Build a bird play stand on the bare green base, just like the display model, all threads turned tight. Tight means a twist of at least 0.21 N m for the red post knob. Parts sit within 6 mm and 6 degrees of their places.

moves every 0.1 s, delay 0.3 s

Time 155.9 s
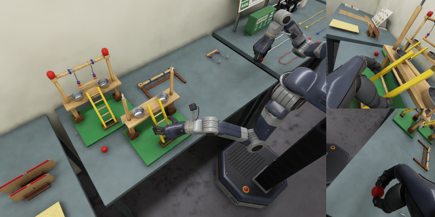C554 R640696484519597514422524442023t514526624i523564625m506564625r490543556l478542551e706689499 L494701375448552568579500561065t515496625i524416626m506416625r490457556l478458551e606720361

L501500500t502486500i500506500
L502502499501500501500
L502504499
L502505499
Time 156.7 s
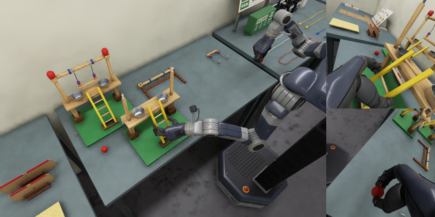C554 R640696484519597514422524442023t514526624i523564625m506564625r490543556l478542551e706689499 L494703375447551568579500561065t516496625i524415626m506416625r490457556l478458551e608721362

L501505499
L501504500
Rt502512497 L501503500t500486500
hold
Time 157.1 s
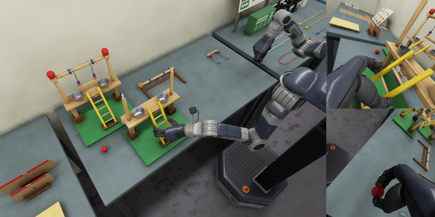C554 R640696484519597514422524442023t514526624i523564625m506564625r490543556l478542551e706689499 L494706375447551568579500561065t516496625i524415626m506416625r490457556l478458551e609721363

hold
L501500499
hold
Lt500493500i500504500m500503500
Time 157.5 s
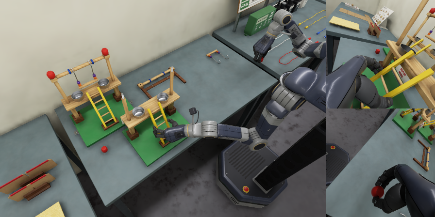C554 R640696484519597514422524442023t515526624i523564625m506564625r490543556l478542551e706689499 L494707375447551568579500561065t516496625i524415626m506416625r490457556l478458551e610721364

Lt500499500i500501500m500501500
Lt500501500i500499500m500499500
L501499500t500502500i500497500m500497500
L503496496t500503500i500496500m500496500
L509491489t500507500i500491500m500490500r500501502l500501501
L515485481t499492500i499508500m500509500r500503510l501503508
L520479475t499488500e498500504
L518476476501499499500t499490500i500510500r500501507
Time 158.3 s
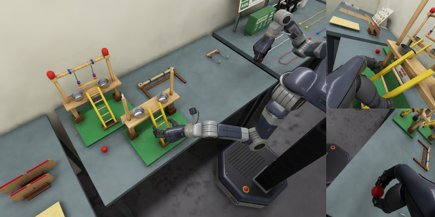C554 R640696484519597514422524442023t515526624i523564625m506564625r490543556l478542551e706689499 L495706374447551568579500561071t516499624i524413626m507413625r490457556l478458551e610721364

L509477487502499497500t500490500i500510500m500512500l500500502
L500478497502498497500t500490500i500507500m500505500
L495480505502499499500t500490500i500506500m500505500
L496482507501500501500t500491500i500504500m500503500
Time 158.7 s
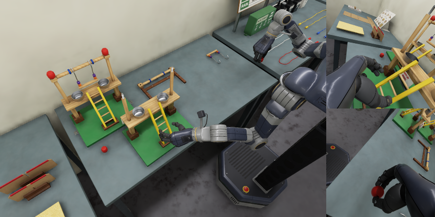C554 R640696484519597514422524442023t515526624i523564625m506564625r490543556l478542551e706689499 L502698365447551568579499562056t515491625i523420626m507421625r490460565l479461559e609721364

L502485501498502503500t500498499i500505499m500505499
L506489497497503503500t500499500i500502500m500502500
L504494497t500497499i500502499m500501499
Lt500492499i500503499m500502499r500500498l500500499
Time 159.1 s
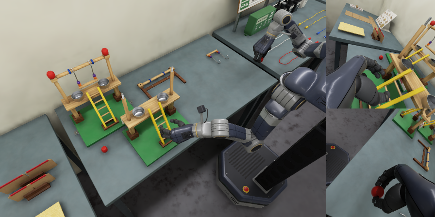C554 R640696484519597514422524442023t515526624i523564625m506564625r490543556l478542551e706689499 L500690366447550568578496563038t515481625i524427626m507428625r490460566l478461560e602719360

Lt500499500i500501500m499500500r500500501l501500500
Lt500497500i500501500m500502500r500500499l501500499
Lt500502501i500498501m500498501r500500501l500500501
L501498500
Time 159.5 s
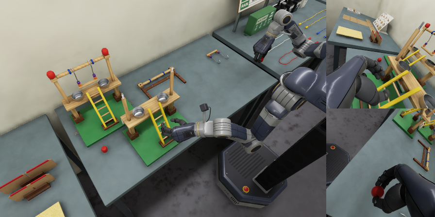C554 R640696484519597514422524442023t515526624i523564625m506564625r490543556l478542551e706689499 L502687365447551568579500561030t515476624i524431625m507431624r490460565l478461559e602719359

L498493505498503501500
L493487511495507502500i500499500
L486477521491513504500
L480467530488517506500
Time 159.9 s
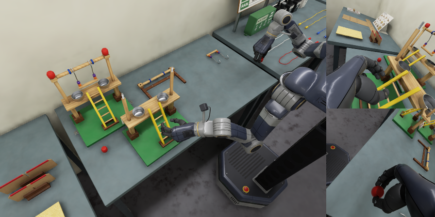C554 R640696484519597514422524442023t515526624i523564625m506564625r490543556l478542551e706689499 L501686366448551569579500561031t515476625i524430626m506430625r490460566l478461560e602719359

Rt500512497 L477462536485520507500
L477460539484521507500
L480461542483521506500e452460485
L485464546482521506500e455457491
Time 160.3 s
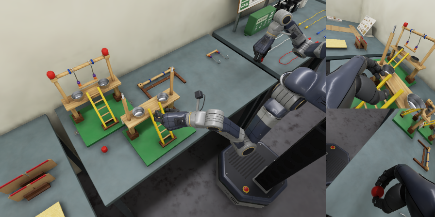C554 R640696484519597514422524442023t515526624i523564625m506564625r490543556l478542551e706689499 L494676376459558570590513541032t515477625i524430626m506430625r490460566l478461560e590714353

L491470551481519505500e459458501
L497476557480518504500e462458510
L505483560479515502500e466459516
L511489561479513502500
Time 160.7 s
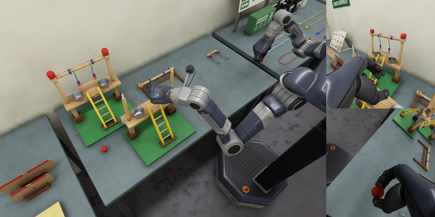C554 R640696484519597514422524442023t514526624i523564625m506564625r490543556l478542551e706689499 L486661395475574563596528505032t515477625i524430626m506430625r490460566l478461560e569697347

L515496560480511501500
L518502559480510501500
L516509558482510501500
L513516557484510502500e491483534
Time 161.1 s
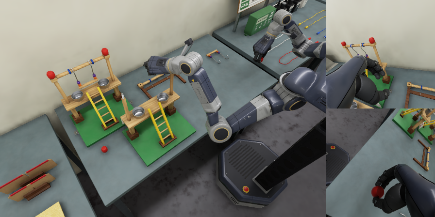C554 R640696484520597514422524442023t514526624i523564625m506564625r490543556l478542551e706689499 L488655421485590541593527474032t515477625i524430626m506430625r490460566l478461560e554679354

L508525553488511502500e496492531
L504532549491512502500e499498528
L498539544494513502500
L494543539497513503500
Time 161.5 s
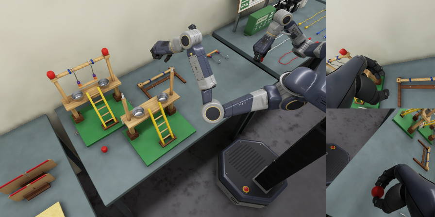C554 R640696484519597514422524442023t514526624i523564625m506564625r490543556l478542551e706689499 L494661446488598518587519454032t515477625i524430626m506430625r490460566l478461560e547668369

L490548533500512503500
L488550529501512503500
L488551527502512502500
L488551526503511502500
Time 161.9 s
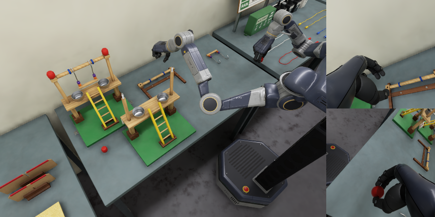C554 R640696484519597514422524442023t514526624i523564625m506564625r490543556l478542551e706689499 L492682466488599512574517435032t515477625i524430626m506430625r490460566l478461560e549672381

L489549521502509502500e507509515
L492545516502507502500
L496536508502504501500
L499527501
